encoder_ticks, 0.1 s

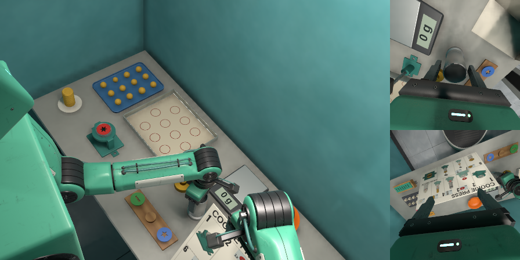R joints 65 50 -73 125 -105 97 -108, 459 -201 397, 0 0 -100, 0 100 0, 110. L joints 14 -7 -17 77 -2 -93 135, 541 81 87, -1 -1 -100, -89 -46 1, 68. Torso joints 897. Base. Camera 131 -398 1281, 35 48 -80, 87 -48 9
2786,2614,1221,3466,859,3152,814,110,2211,1971,1856,2930,2028,988,3585,68,897,0,0,2048

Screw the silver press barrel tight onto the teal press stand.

2786,2614,1221,3466,859,3152,814,110,2209,1971,1857,2920,2027,1001,3584,68,897,0,0,2048
